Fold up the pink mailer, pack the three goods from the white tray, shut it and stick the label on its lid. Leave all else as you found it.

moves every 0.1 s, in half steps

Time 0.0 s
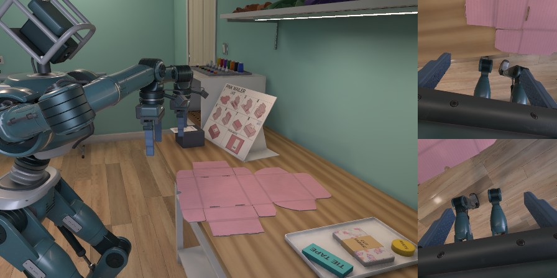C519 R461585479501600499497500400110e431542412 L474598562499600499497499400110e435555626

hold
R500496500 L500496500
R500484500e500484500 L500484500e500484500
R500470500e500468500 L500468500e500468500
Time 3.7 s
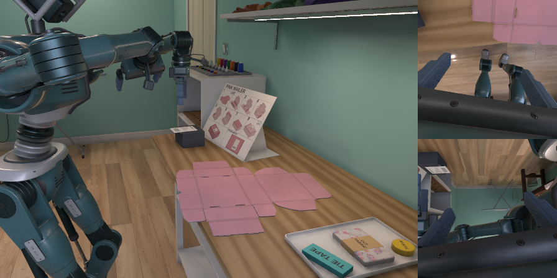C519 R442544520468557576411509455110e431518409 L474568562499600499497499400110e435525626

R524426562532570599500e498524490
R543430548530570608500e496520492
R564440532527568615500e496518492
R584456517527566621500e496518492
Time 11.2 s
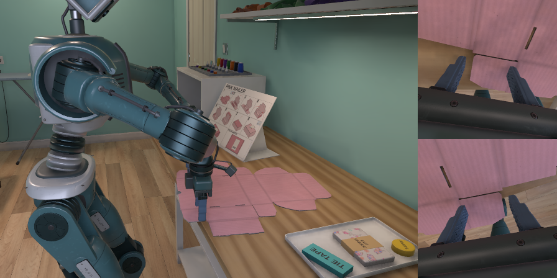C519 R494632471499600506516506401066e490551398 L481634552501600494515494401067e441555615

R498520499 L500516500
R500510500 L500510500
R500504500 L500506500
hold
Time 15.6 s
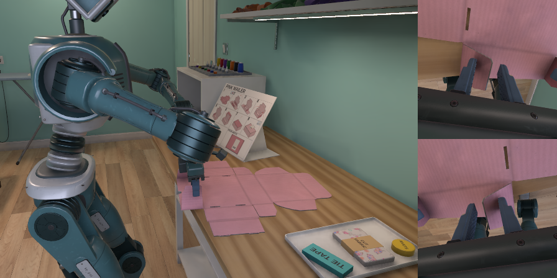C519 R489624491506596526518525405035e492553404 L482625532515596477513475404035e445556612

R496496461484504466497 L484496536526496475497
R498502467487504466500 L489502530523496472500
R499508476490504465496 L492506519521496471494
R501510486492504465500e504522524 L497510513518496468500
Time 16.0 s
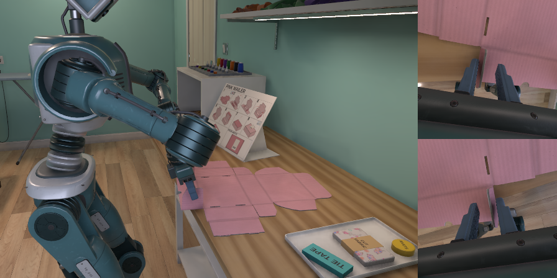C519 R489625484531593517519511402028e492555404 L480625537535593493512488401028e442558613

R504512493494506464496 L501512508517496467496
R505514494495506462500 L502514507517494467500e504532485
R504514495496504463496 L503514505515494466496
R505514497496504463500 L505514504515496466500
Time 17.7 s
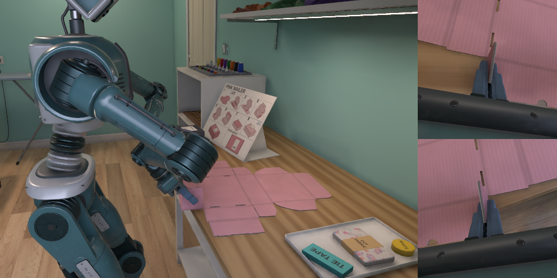C519 R490629483566574511516500401002e491568415 L481630539566574511516500401002e442571606

R506498499497500516500 L504498501497500516500
R510496500494500529500e511464486 L507496504496500530500e516468508
R513494500494500536500e514456483 L510496503496498536500e521462507
R514496499492500538500e510458482 L510496503495498537500e519466505
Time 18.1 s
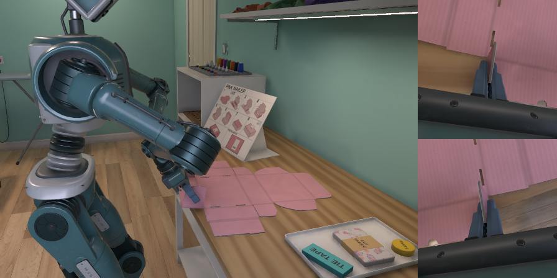C519 R492628483552585509517500401002e493562412 L482629540552585509516500401002e445565608

R513496497492498538500e508462484 L509498502495498537500e516470503
R513496497492498538500 L506498502494498539500e518472500
R513498497491498539500 L506500502494498539500
R514498499491498539500 L506500502494496539500
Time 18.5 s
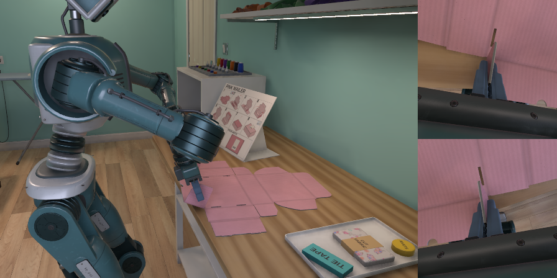C519 R495627483527596505518500402002e494555410 L484627539527596504518499402002e448559608

R514500499491498539500 L506502502495498537500
R514500499492498538500 L506502502497498539500
R513500497489498538500 L506504502495498537500
R514502499489498538500 L507506504495498537500
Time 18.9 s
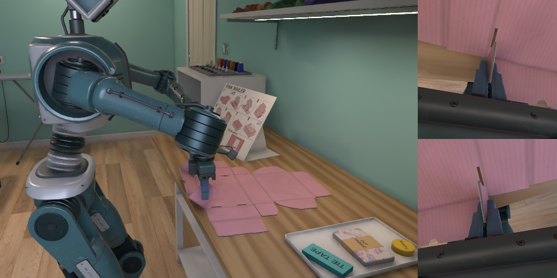C519 R498627483500600500520500402002e496552411 L486627539500600499520499402002e452557605

R513502500489498538500 L509506505495498537500
R513502500491498536500 L509508505495498537500
R511504499491498536500e511504537 L509508505495498537500
R510504500491500536500 L508510506495500537500
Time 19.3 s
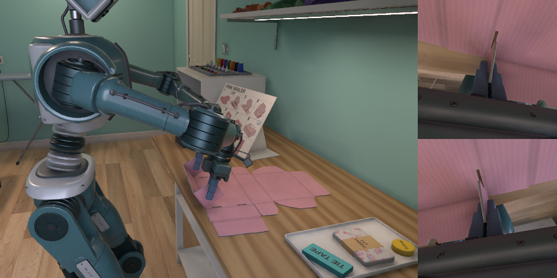C519 R500627483472596495521501402002e498553417 L488627539473596493522499402002e457558600

R510504500491500536500 L508510506495500537500
R510506500491500536500 L508510506495500537500
R512506502491498536500 L508512506495500537500
R512506502491498536500 L508512506494502536500
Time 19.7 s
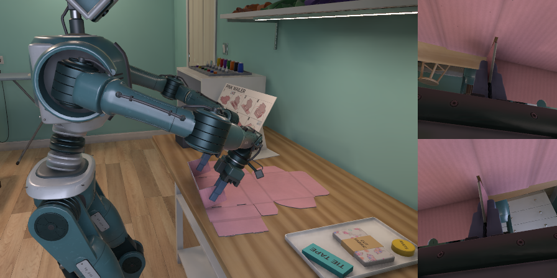C519 R503628484447584489521501402002e499557427 L490628539448584487522499402002e462562592

R509506502491500536500 L508512506494502536500
R507506501492500532518 L506512505496502533518
R506504499495500519500 L503510505499500520500
R503502500 L500504503501500508500
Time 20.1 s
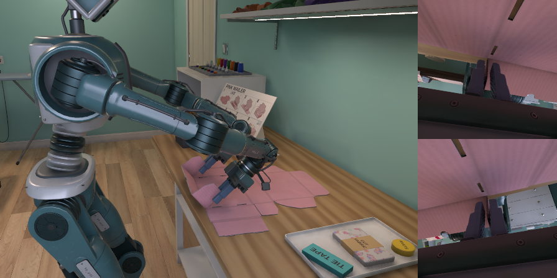C519 R504629484430570485521500402015e498562439 L491630540430570484522499402016e466566580

R500500500499500502500
R500500500500498497505 L501500498501502496505
R510494500503498484500 L510494503504502483500
R520486501506500471506 L519486508506500471506e493470543
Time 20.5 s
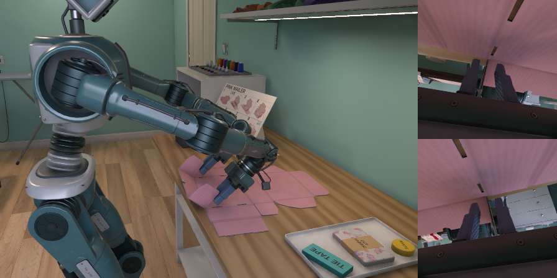C519 R505629484433573485522500402025e498561438 L492629541433573486521500402025e466565582

R527480499508502465500 L524480512508498465500
R528482494509500464507e508460447 L523480516508500462507
R529484487511500462500 L519484524508500462500
R529488474511500462510 L515486536505500463510
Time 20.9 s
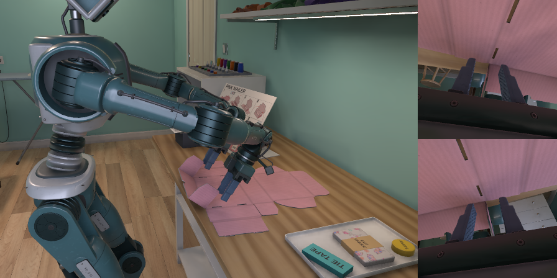C519 R511625483455589490522500402038e500553427 L497625544455589490521500402038e463558593

R529494452511502465500 L505492556505500463500
R530498429512502466511 L497498576504498464511
R530500416512502466500 L492502589504498464500
R531502412512502466509 L489502592502500463509
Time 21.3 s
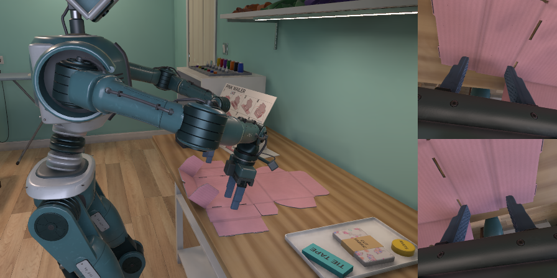C519 R517624469480598499521503402058e495549407 L497625559481598493522497403058e450554609

R529502418511500468500e451480408 L491500586501500467500
R523502431510500472500e455482426 L493500572502500473500
R513502459 L496502543503500484500
R504502485501500496500
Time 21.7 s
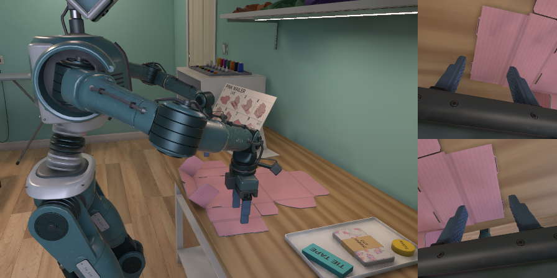C519 R522624455499600506521506403066e486546391 L495625574501600494521494402066e435551619

L502502501500500500500
R500500500
R498504499 L498502499
R500518500 L500518500
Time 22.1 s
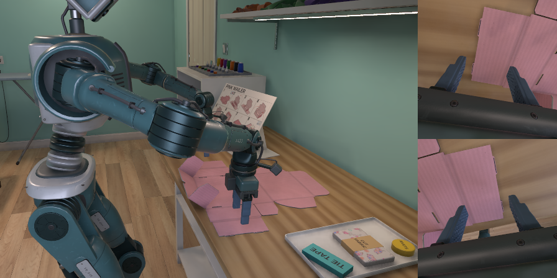C519 R522624455499600506522506403066e486546391 L495625574501600494521494402066e435551619

R500536500 L500536500
R500544500 L500544500
R499542502 L500542500
R499532502 L500532500e507508495
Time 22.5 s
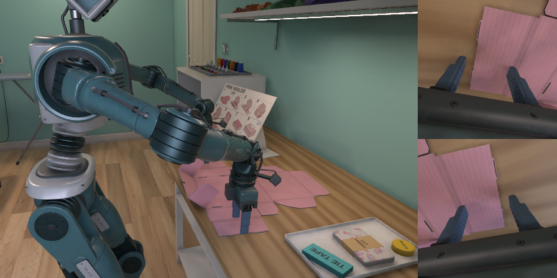C519 R522633455499600506522506403066e486549393 L495633574501600494521494402066e436554618

R499524502 L498524499e505502497
R499512507 L502512494
R497504516 L504504485
R496502520 L505504478
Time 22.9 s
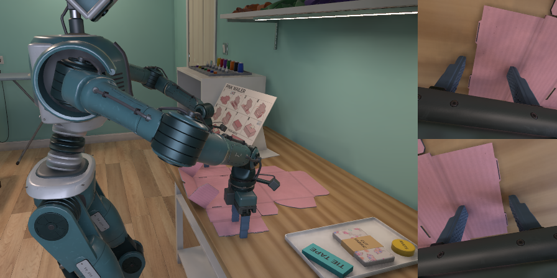C519 R522636456499600505522505402066e487551395 L496636573501600495521495402067e437555617

R495502522 L505502475
R496500515 L502500481
R498494509 L500496490
R498482509 L502482491
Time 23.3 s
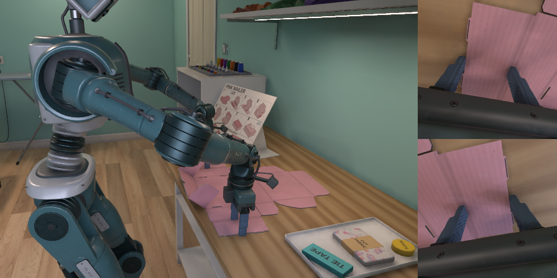C519 R521636458499600505521505402067e488551396 L496636571501600495521495402067e439555616

R497470513 L503470487
R496464517 L504462483
R495460522 L505460475
R494462529e507482504 L507462469
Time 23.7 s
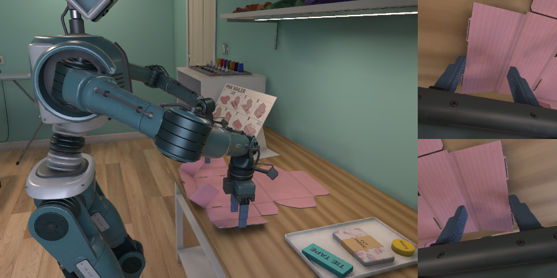C519 R521630459499600504521504402067e488549395 L496630570501600496522496402067e439553616

R493466533e509484508 L508466465
R492470538e511492515 L509470461
R492478535e508492509 L508478465494500498500
R499498502510500503500 L501500498490502497500
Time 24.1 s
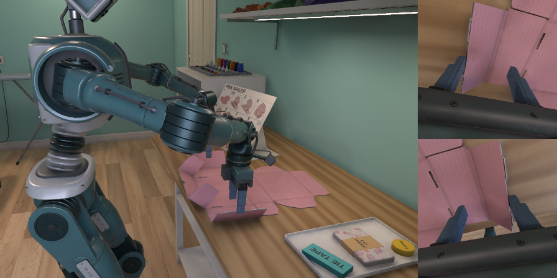C519 R520622465499600504521504402067e490546398 L497622564501600496522496403067e442551615

R508520465515500504500 L492522535485502496500
R511540452516500503500 L489542548484500497500
R509550458516500503500 L488550542484500497500
R505546475517500504500 L492546525483500496500
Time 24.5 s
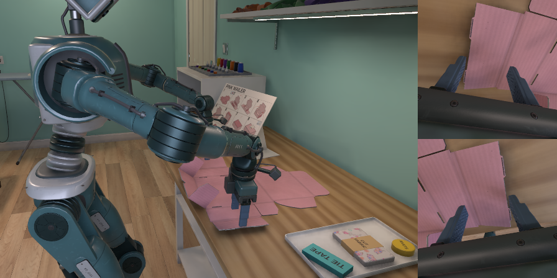C519 R521629457497599514521514403066e485549391 L496629572503599486521486403066e434553619

R502532494517500504500 L499532504483500496500
R498512512516500503500 L505512488484500497500
R495496522514500501500 L507496479485500496500
R494478526513500503500 L506476474488500495500e500490503
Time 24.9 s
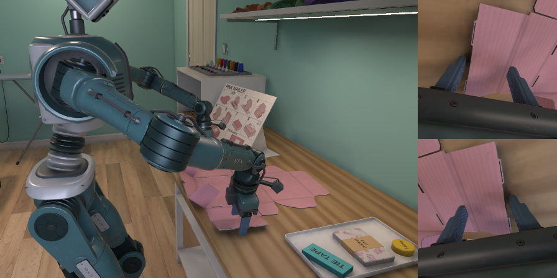C519 R521633458495597524521525405066e483551389 L496633572505597475521475406066e431555620

R493462528510500503500 L504462470491500498500
R490452544509500502500 L510452456491500498500
R488450562509500502500 L512450438488500498500
R486450571504500501500e527484527 L516450430496502499500
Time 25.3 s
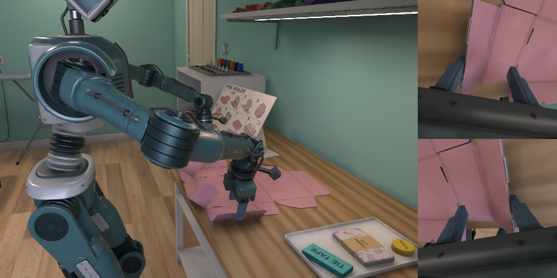C519 R519623466493595532520532407066e484549390 L498624563507595468521467408067e432553620

R484448573496500499500 L517450426504502501500
R483452574491498498500 L517452426509500502500
R484458573491498498500 L516456427509500502500
R485466568494500498500 L516466430e558486465
